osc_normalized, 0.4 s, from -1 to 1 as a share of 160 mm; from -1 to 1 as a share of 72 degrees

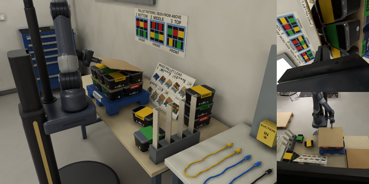R 326 270 345, 90 8 -43, -43 -3 -90, 5. Base. Camera -162 -1204 841, 43 79 -44, 88 -48 -2

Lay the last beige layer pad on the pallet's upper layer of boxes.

[-0.052, 0.002, -0.292, 0.000, 0.000, 0.000, 1.00, 0.000, 0.000, 0.000]
